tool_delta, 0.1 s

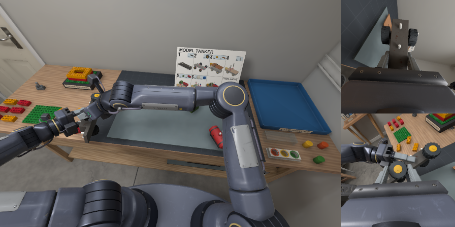R -318 443 349, -79 59 18, 39 25 89, 52. L -353 514 399, 66 26 70, 18 -96 19, 46. Base. Camera 1502, 0 79 61, 100 0 0

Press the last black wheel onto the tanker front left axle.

R498504503500500500490 L498502501500500499490 B500500500
